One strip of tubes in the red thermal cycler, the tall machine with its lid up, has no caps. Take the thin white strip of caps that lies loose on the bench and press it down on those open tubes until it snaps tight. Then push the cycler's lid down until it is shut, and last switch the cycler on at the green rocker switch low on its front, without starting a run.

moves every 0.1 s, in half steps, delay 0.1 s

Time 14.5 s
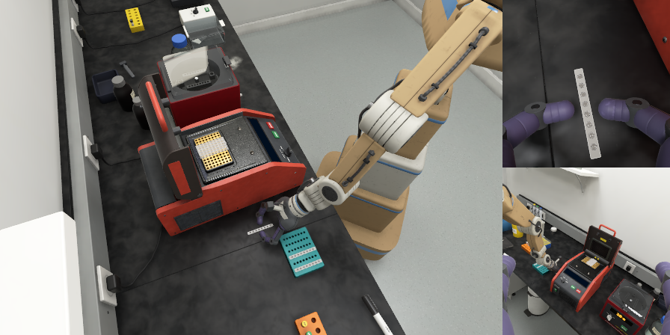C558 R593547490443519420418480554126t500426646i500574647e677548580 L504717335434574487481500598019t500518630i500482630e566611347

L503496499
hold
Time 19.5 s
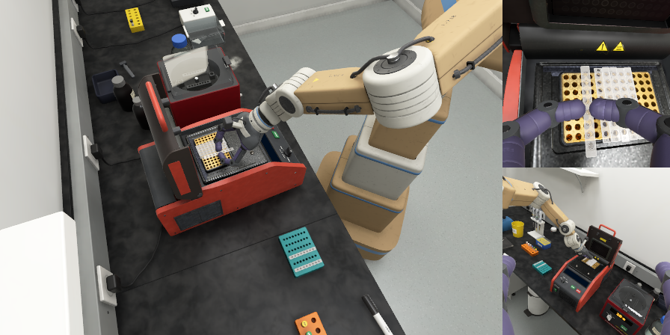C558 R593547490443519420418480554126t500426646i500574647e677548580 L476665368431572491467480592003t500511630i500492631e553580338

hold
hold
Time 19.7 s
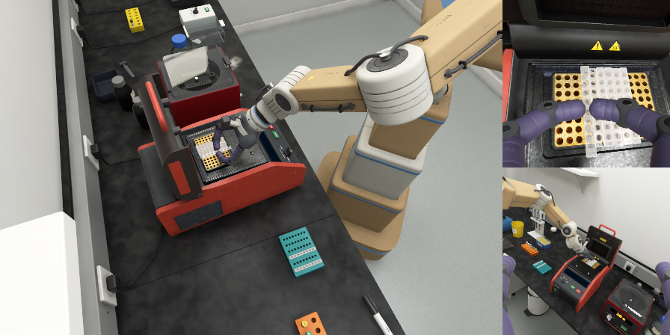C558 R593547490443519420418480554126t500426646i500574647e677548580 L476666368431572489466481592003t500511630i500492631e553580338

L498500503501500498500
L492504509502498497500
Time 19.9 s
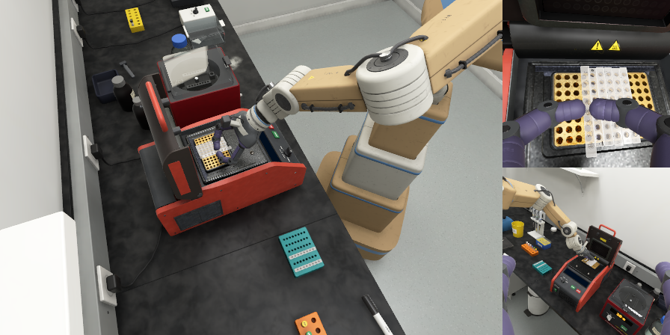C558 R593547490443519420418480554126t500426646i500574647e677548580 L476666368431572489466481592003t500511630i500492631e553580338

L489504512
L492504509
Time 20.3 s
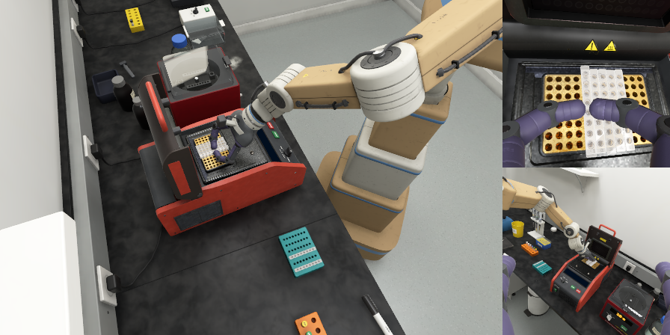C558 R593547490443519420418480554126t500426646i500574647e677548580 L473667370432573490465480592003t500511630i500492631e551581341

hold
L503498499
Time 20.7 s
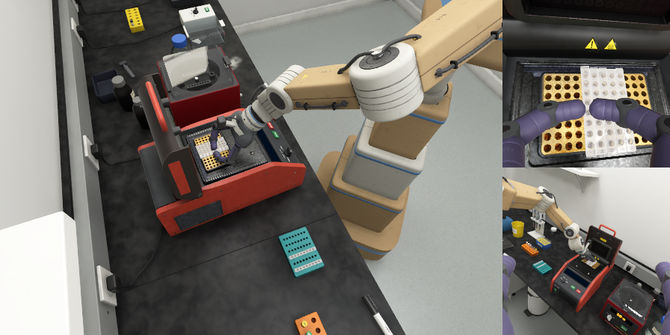C558 R593547490443519420418480554126t500426646i500574647e677548580 L473668370432573490465480592003t500511630i500492631e551581341

L502496501
hold
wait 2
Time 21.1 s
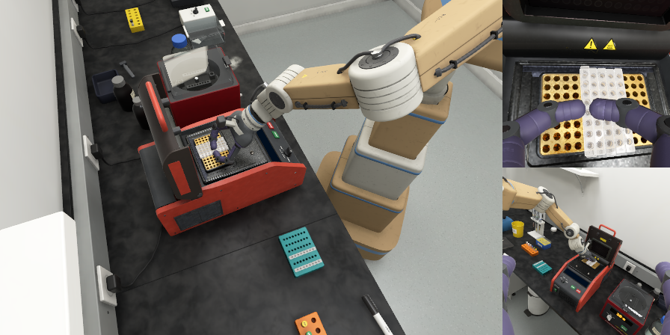C558 R593547490443519420418480554126t500426646i500574647e677548580 L473668370432573490465480592003t500511630i500492631e551581341

Lt500499499i500502499
Lt500499500i500501500
Lt500502500i500498500
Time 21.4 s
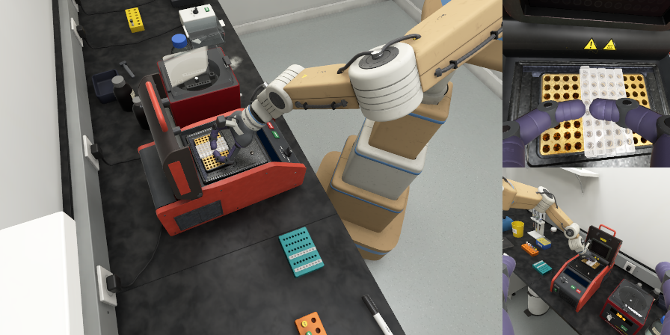C558 R593547490443519420418480554126t500426646i500574647e677548580 L473668370432573490465480592003t500511630i500492631e551581341

Lt500505500i500495500
Li500494500
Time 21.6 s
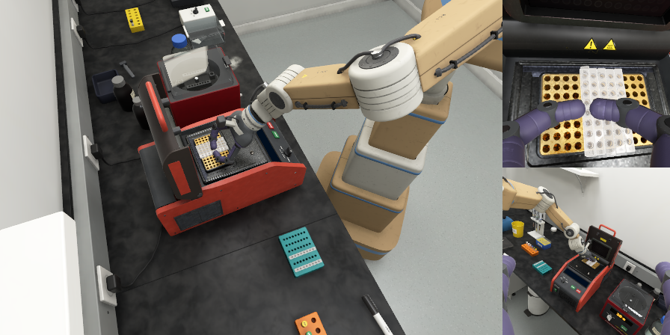C558 R593547490443519420418480554126t500426646i500574647e677548580 L473668370432573490465480592006t500513631i500490631e551581341

Lt500502500
hold
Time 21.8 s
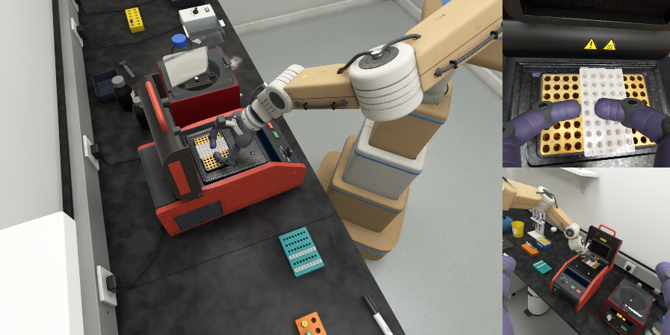C558 R593547490443519420418480554126t500426646i500574647e677548580 L473668370432573490465480592012t500515631i500487631e551581341

Li500499499
Li500500499
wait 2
L503496492
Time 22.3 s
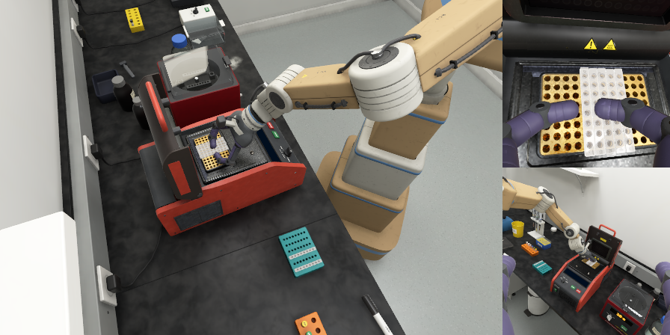C558 R593547490443519420418480554126t500426646i500574647e677548580 L473668370432573490465480592012t500515631i500486630e551581341

L503498485
L503500485
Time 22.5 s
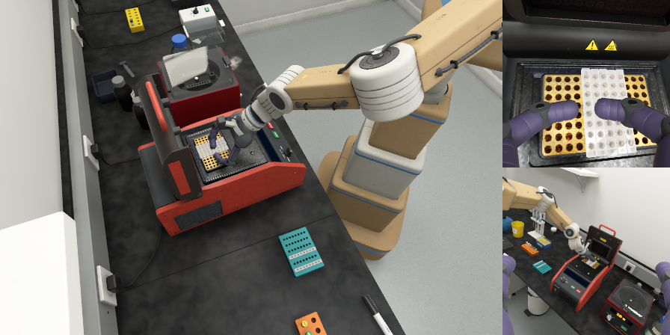C558 R593547490443519420418480554126t500426646i500574647e677548580 L473668369432573490465480592012t500515631i500486630e551581341

L502502494
L503504499
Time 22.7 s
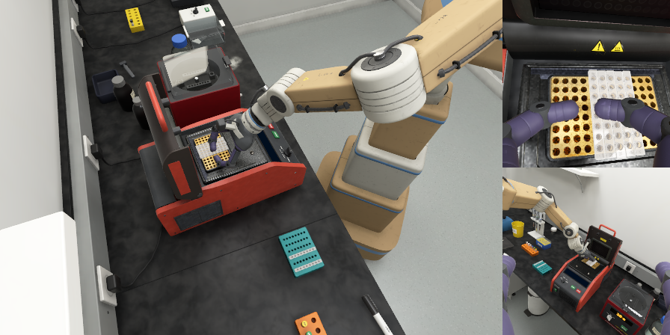C558 R593547490443519420418480554126t500426646i500574647e677548580 L473668367432573490465481592012t500515631i500486630e552581340

L503506502
L504510501
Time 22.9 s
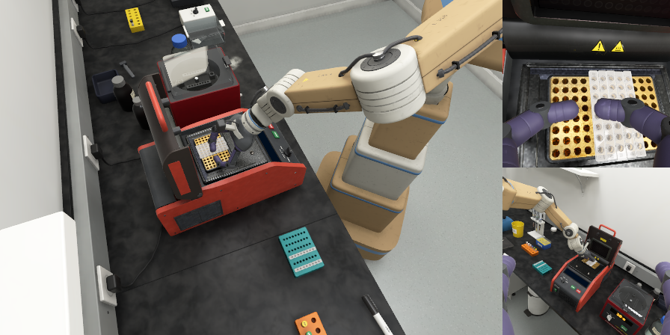C558 R593547490443519420418480554126t500426646i500574647e677548580 L473669368432573490465480591012t500515630i500486630e552582341

L504514501
Lt500500501
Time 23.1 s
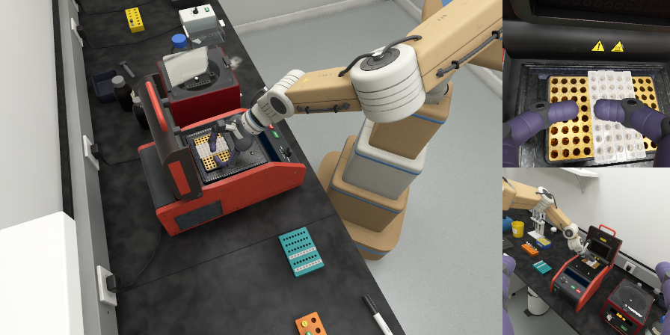C558 R593547490443519420418480554126t500426646i500574647e677548580 L473669368432572490465480591012t500514629i500486630e552582341

hold
Lt500501502
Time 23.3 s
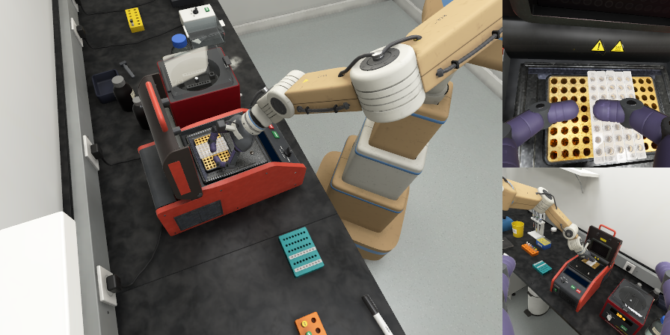C558 R593547491443519420418480554126t500426646i500574647e677548580 L473669368432572490465480591011t500514628i500486630e552582341

Lt500501503
L506508499t500498502i500505500
L506494499t500497502
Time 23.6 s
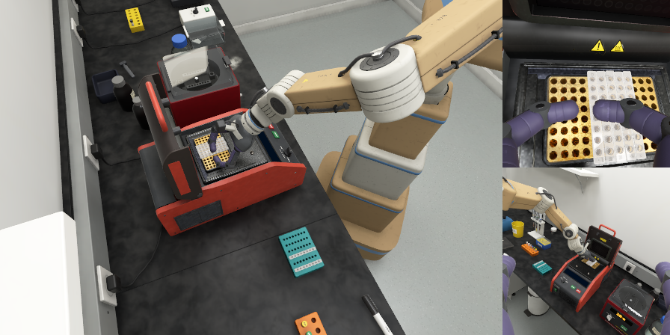C558 R593547491443519420418480554126t500426646i500574647e677548580 L473669368432572490465480591011t500513628i500486630e551582341

L503476499i500505500
L501436503496500502500t500497501i500505500
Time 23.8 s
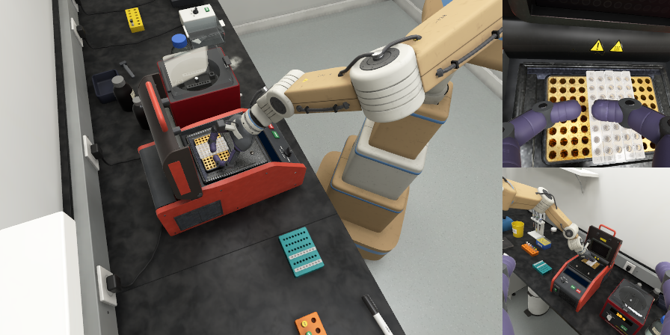C558 R593547491443519420418481554126t500426646i500574647e677548580 L473668368432573490465480592005t500512630i500490631e552581341

L501400506495498504500t500496500i500505500
L495384507492498502500t500496500i500504500
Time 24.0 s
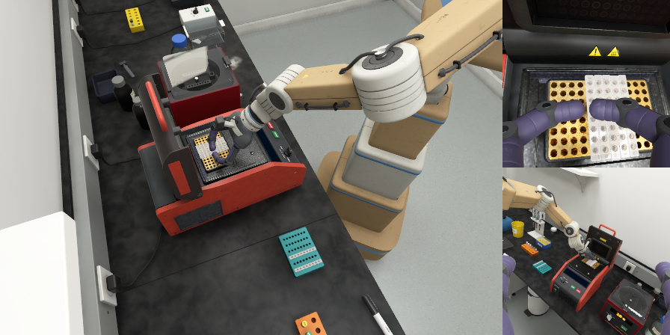C558 R593547490443519420418481554126t500426646i500574647e677548580 L473664368432572489465481592002t500510630i500492631e552579339

L487384508492498502500t500496500i500503500
L478384507492498502500t500499499i500503498
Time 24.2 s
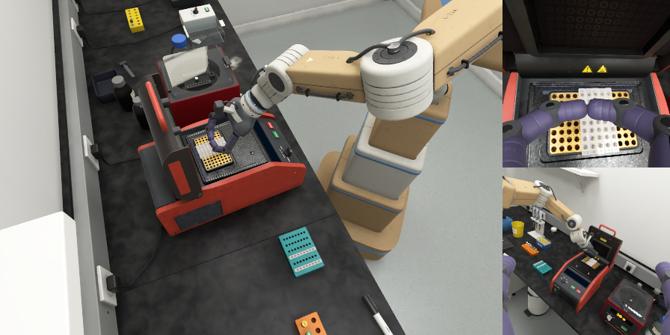C558 R593547490443519420418480554126t500426646i500574647e677548580 L472652369431572487465483592000t500508630i500494631e552575338

L472384505492498502500t500498498i500505497
L471386504490498500500
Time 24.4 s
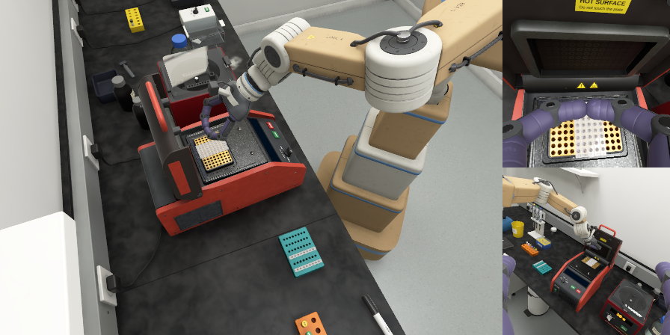C558 R593547490443519420418480554126t500426646i500574647e677548580 L469638369431570484464485592000t500508630i500494631e551570339

L470384501490496500500i500504498
L469386496490498500500
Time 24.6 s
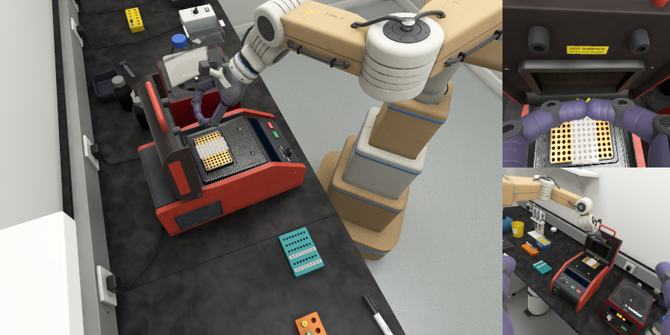C558 R593547490443519420418480554126t500426646i500574647e677548580 L467629370431570483464487592000t500508630i500495631e550568340

L462392491492498502500
L446414483491498503500
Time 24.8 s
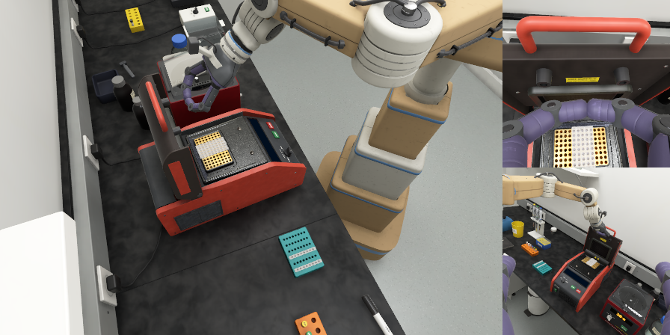C558 R593547490443519420418480554126t500426646i500574647e677548580 L462615369431569479463491593000t500507630i500495631e547561344

L430440474491496503500t500499499
L418486468491496503500i500503498
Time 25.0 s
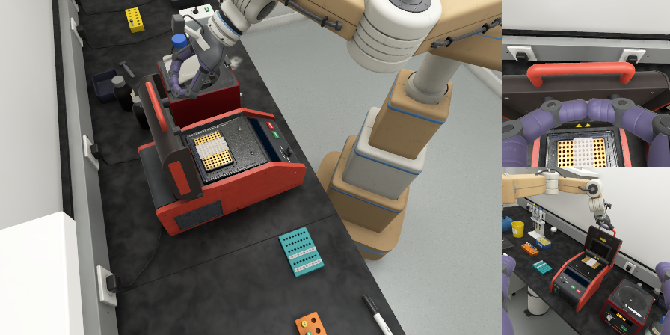C558 R593547490443519420418480554126t500426646i500574647e677548580 L458608367430568477463493593000t500508630i500495631e546560346

L416528467491498503500
L424562465492498509500
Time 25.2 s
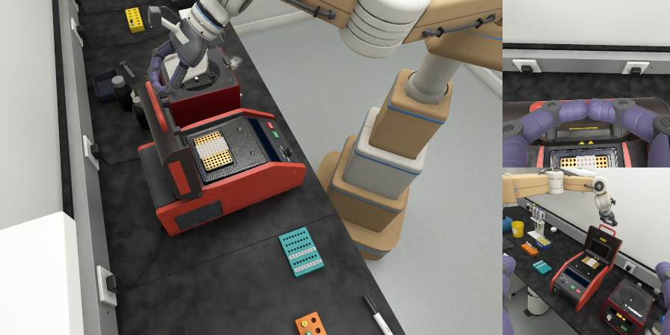C558 R593547490443519420418480554126t500426646i500574647e677548580 L449606364431567474462496592000t500508630i500495631e543559352

L438572470491500513500
L463552480494502513500
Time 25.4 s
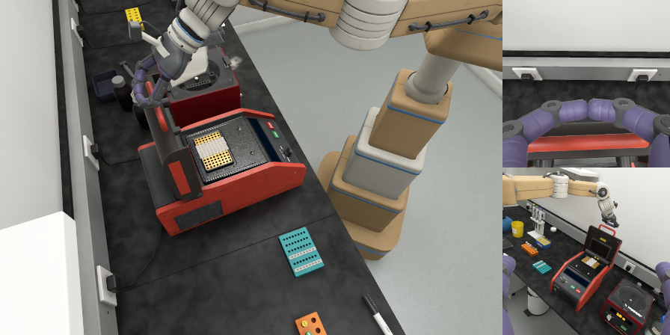C558 R593547490443519420418480554126t500426646i500574647e677548580 L439614360430565471461498592000t500508630i500495630e540564360

L490518493t500499499
hold
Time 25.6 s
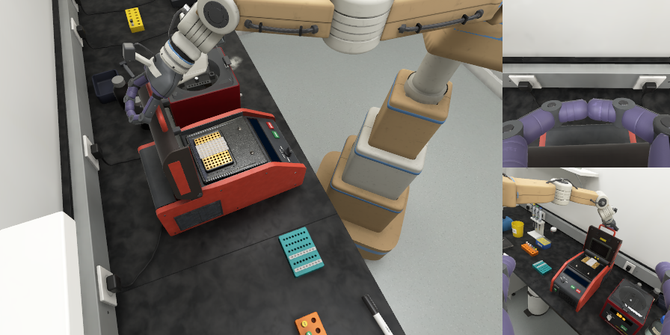C558 R593547490443519420418480554126t500426646i500574647e678548580 L435618358428562471461499592000t500508630i500495630e540565361

hold
hold
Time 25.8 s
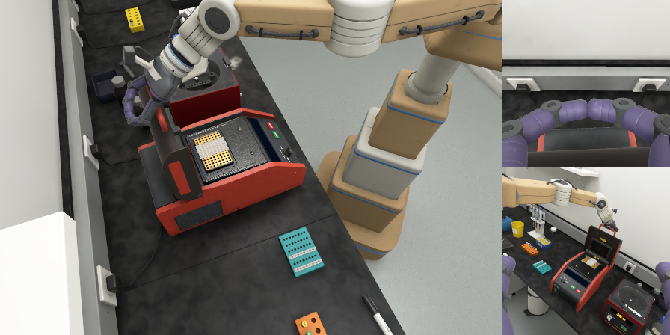C558 R593547490443519420418480554126t500426646i500574647e678548580 L435619358427562471462498592000t500508630i500495630e540566360

hold
hold
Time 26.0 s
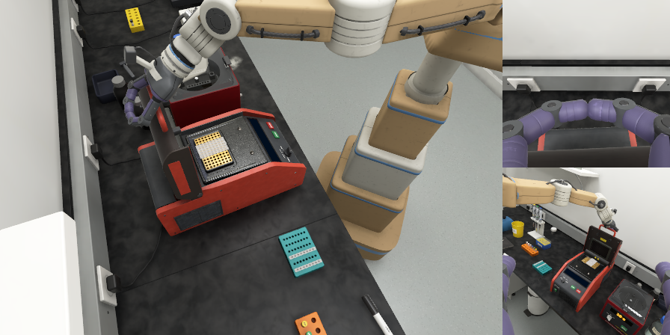C558 R593547490443519420418480554126t500426646i500574647e677548580 L435619358427561471462498592000t500508630i500495630e540566360

Li500502499
hold
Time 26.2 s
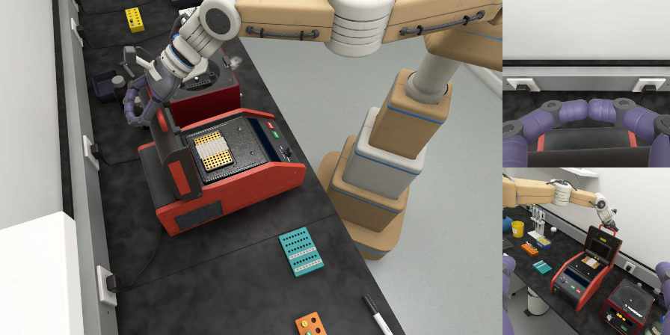C558 R593547490443519420418480554126t500426646i500574647e677548580 L435619358427561471462498592000t500508630i500495630e540566360

L507496500
hold
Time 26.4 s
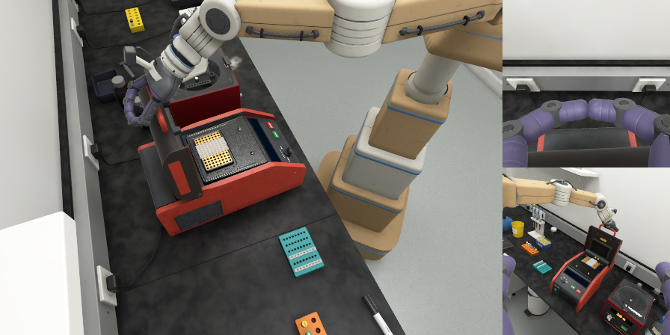C558 R593547490443519420418480554126t500426646i500574647e677548580 L435619358427561471462498592000t500508630i500495630e540566360

hold
L532496510499498494500
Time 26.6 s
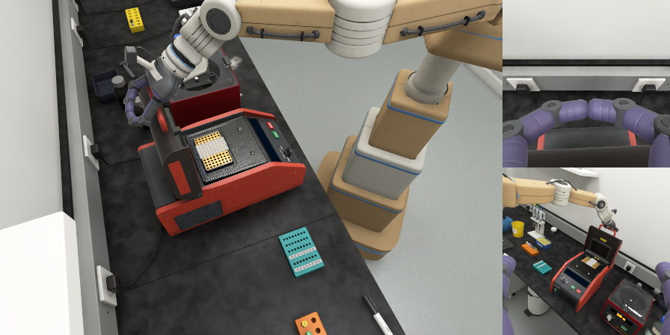C558 R593547490443519420418480554126t500426646i500574647e677548580 L436619358427561471462498592000t500508630i500495630e540566360

L562496523500496490500t500499499
L577498529e514488466
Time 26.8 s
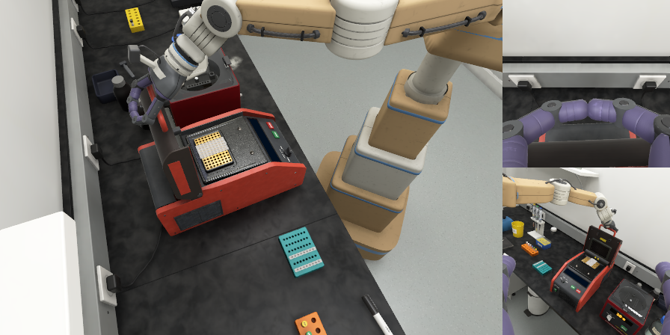C558 R593547490443519420418480554126t500426646i500574647e677548580 L439619359428563470461499592000t500508630i500495630e540566359

L581504531t500497498i500504497
L579514530i500505497
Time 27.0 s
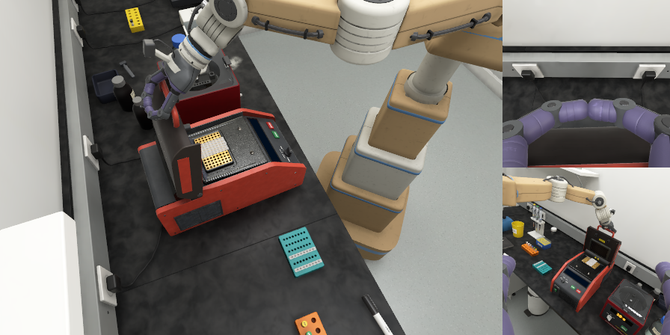C558 R593547490443519420418480554126t500426646i500574647e678548580 L448619363430564470460500592000t500508629i500495630e543564352

L576522530
L573528528
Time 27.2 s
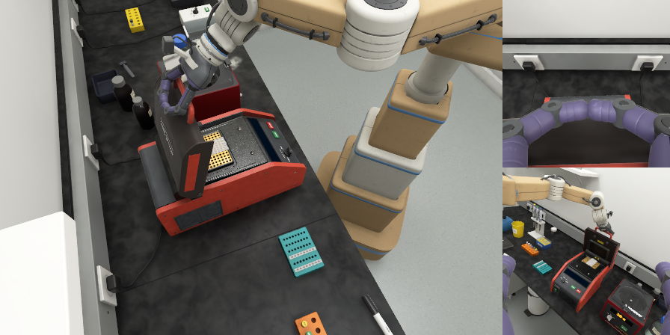C558 R593547490443519420418480554126t500426646i500574647e678548580 L456621367430564470460500592000t500508629i500495630e544565349

L570532528
L568536527
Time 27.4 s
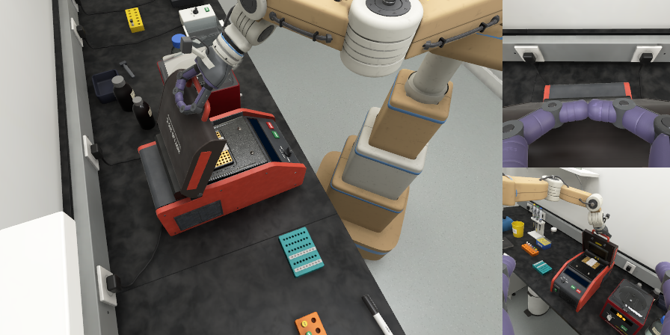C558 R593547490443519420418480554126t500426646i500574647e677548580 L463623369430565470460500592000t500508629i500495630e545566348

L568540527502502501500t500496499i500505498
L565544525502504501500
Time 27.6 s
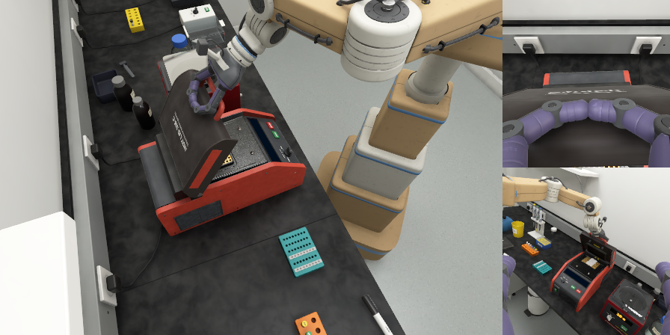C558 R593547490443519420418480554126t500426646i500574647e677548580 L469627372429564471461499592000t500508629i500495630e545568348

L562550523502504501500
L557560519501502498500
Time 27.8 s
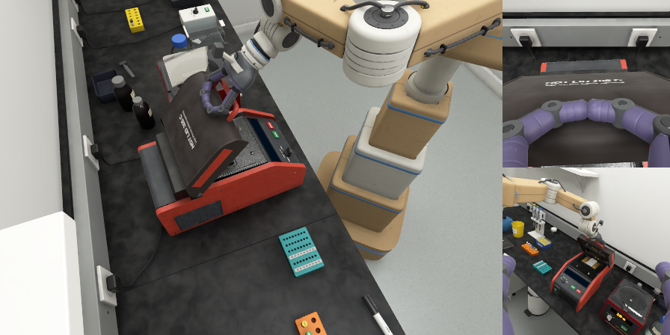C558 R593547491443519420418480554126t500426646i500574647e677548580 L474630375428564472462498593000t500507629i500495630e545569347

L549568517502502497500
L540576513
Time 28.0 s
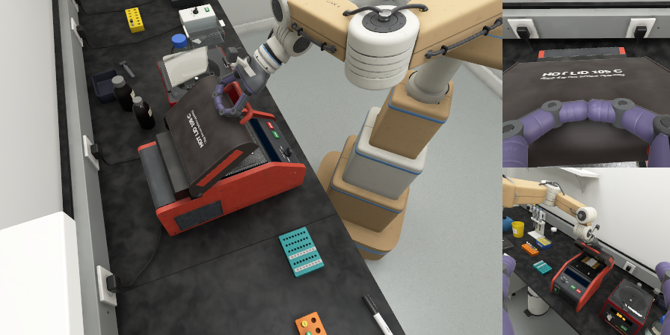C558 R594547491443519420418480554126t500426646i500574647e677548580 L481637378428564473463497593000t500507629i500496629e545573348

L535576509499498497500
L527562506t500497499
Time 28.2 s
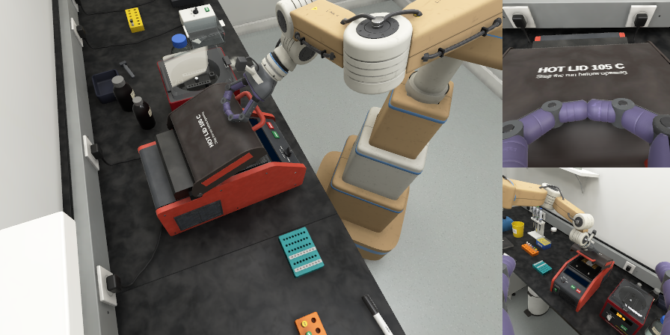C558 R593547491443519420418481554126t500426646i500574647e677548580 L484645379429565473463498593000t500507630i500495630e545577350

L526544508
L523532506498500499500
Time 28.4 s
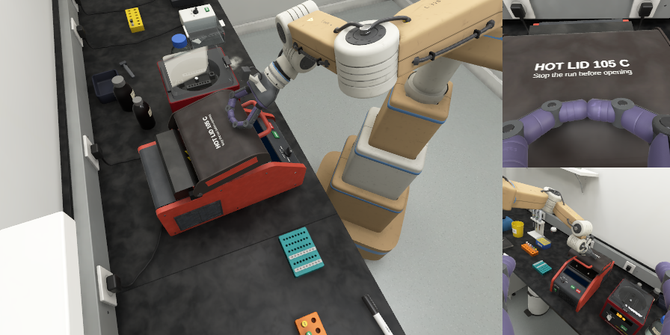C558 R593547490443519420418481554126t500426646i500574647e677548580 L486650380429565472462498593000t500507630i500495630e545579351

L523532506499500497500
L514526505
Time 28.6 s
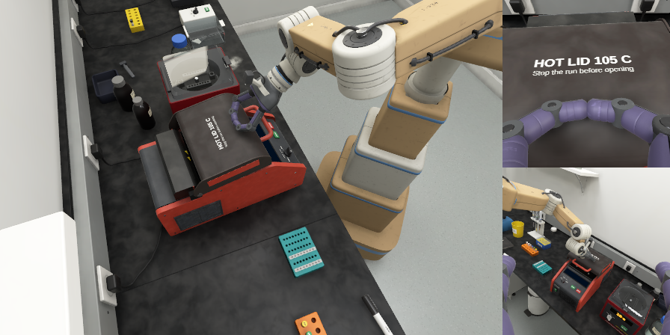C558 R593547490443519420418480554126t500426646i500574647e677548580 L488653381430566472462499593000t500507630i500495630e545581352

L506518502t500498499i500504498
L503514499
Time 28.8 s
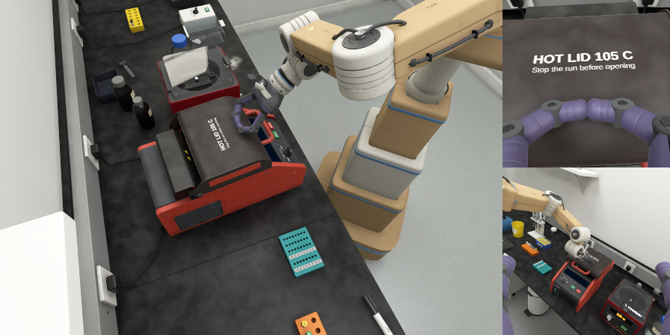C558 R593547491443519420418480554126t500426646i500574647e678548580 L489655381430566472462499592000t500507629i500495630e545582352

L501512498
L503508499i500505498
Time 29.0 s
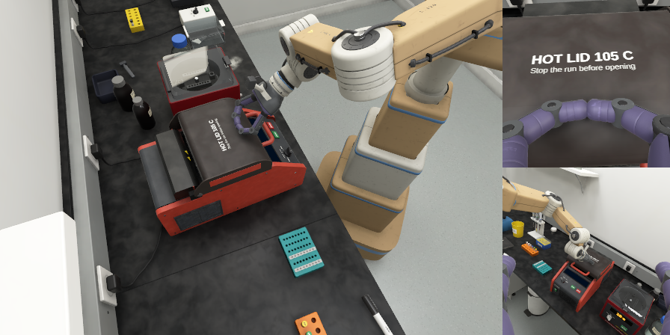C558 R593547491443519420418480554126t500426646i500574647e677548580 L489656381430566472462499593000t500507629i500495630e545582353

Lt500497499
Li500506498
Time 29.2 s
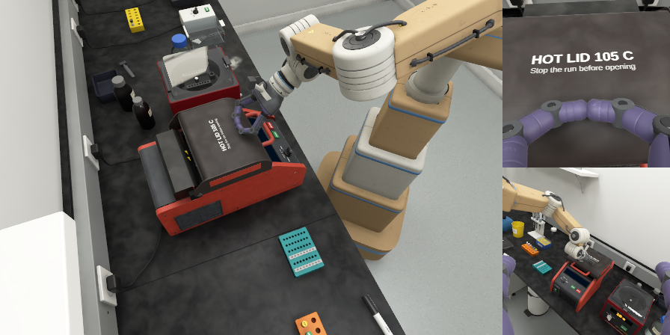C558 R594547491443519420418480554126t500426646i500574647e677548580 L489656381430565472462499592000t500507629i500495630e545582353

hold
L503504499
L504490501500500500500
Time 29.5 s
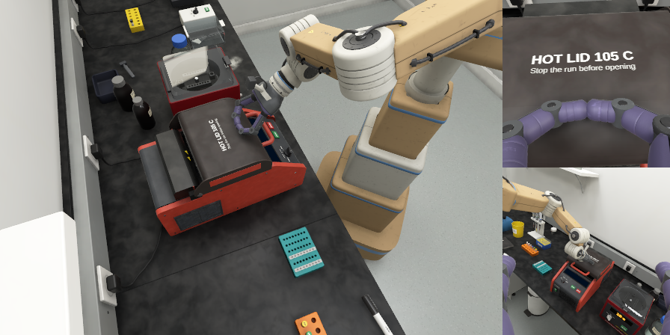C558 R593547491443519420418480554126t500426646i500574647e677548580 L489656381430565472462499592000t500507629i500495630e545582353

L511472502502502501500
L528452505507510507500t500497499i500505498
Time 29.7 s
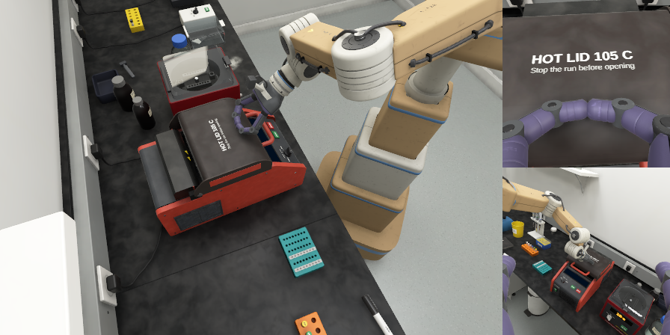C558 R593547491443519420418481554126t500426646i500574647e677548580 L489654381430566473463499593000t500508630i500495631e545582353

L549442507511518512500t500497498i500505497
L549460502510516510500
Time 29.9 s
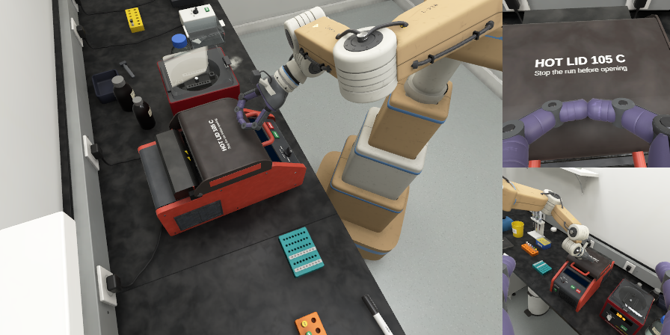C558 R593547491443519420418481554126t500426646i500574647e677548580 L492650382427564478467495594000t500508630i500495631e546581351

L535484502507510505500
L525498502503506502500
